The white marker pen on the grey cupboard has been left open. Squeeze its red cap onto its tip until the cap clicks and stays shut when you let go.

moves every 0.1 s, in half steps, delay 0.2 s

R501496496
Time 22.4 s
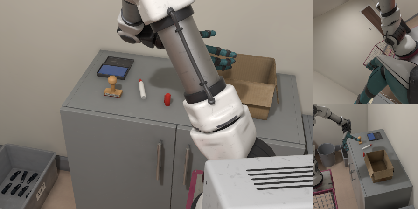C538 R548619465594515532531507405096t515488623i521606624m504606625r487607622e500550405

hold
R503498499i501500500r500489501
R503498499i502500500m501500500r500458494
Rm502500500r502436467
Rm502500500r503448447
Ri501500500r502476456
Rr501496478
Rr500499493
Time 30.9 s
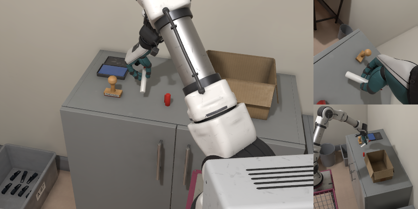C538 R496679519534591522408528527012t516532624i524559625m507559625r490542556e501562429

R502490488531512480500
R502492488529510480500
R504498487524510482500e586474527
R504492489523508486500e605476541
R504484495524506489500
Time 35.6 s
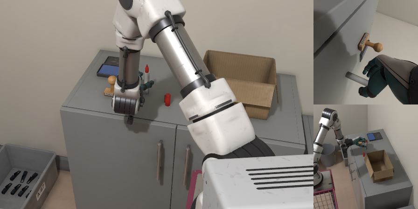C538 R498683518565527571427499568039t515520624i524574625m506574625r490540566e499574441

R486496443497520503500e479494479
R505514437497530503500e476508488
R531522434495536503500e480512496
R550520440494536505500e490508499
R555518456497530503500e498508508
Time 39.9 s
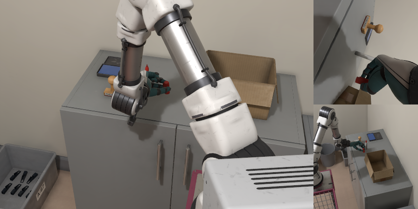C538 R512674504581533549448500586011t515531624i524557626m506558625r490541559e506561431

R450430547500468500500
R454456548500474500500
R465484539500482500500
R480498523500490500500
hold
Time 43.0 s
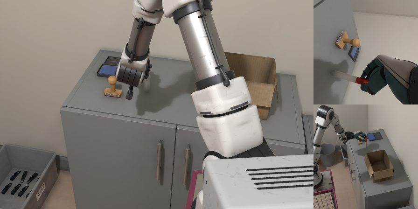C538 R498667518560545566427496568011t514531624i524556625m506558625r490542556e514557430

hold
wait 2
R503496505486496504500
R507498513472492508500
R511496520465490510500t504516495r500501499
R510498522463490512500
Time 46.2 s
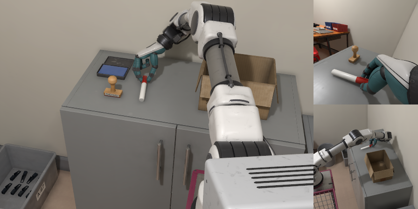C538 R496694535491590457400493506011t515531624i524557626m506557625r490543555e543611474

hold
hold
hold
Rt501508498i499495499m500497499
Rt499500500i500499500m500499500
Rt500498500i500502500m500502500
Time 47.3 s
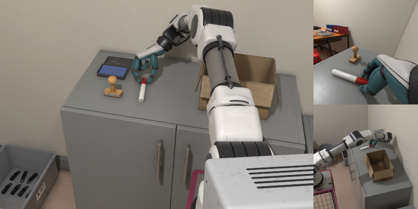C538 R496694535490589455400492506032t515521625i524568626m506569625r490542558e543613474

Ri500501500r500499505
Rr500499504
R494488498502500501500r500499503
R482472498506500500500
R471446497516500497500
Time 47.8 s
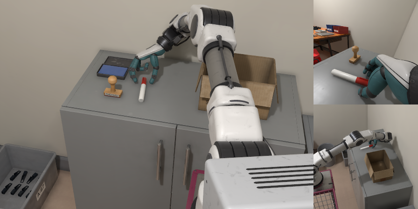C538 R496694535490589455401492506044t515517625i524576625m506576625r490541565e543612474

R466420496525500493500
R473406494529500494500
R483406495526500496500
R495430496516500497500
R499464497507500498500
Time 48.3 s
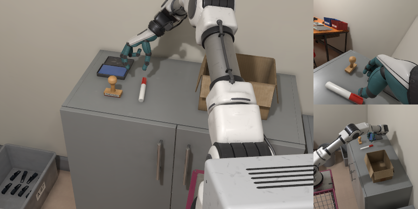C538 R489676535494596473400495505044t515517625i524576625m506576625r490540566e540591466

hold
hold
R501496496
hold
hold
hold
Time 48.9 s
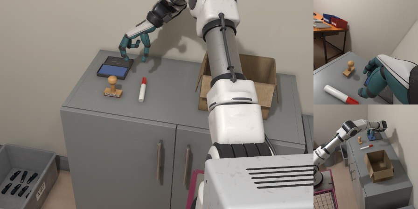C538 R488672535495597476400496504044t515517625i524576625m506576625r490540566e539587464

hold
hold
hold
hold
hold
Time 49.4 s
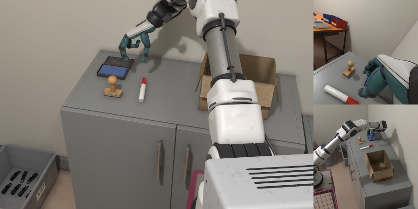C538 R488672535495597476400496504044t515517625i524576625m506576625r490540566e539587464

hold
hold
hold
hold
hold
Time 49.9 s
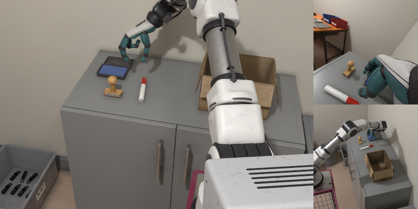C538 R488672535495597476400496504044t515517625i524576625m506576625r490540566e539587464

done
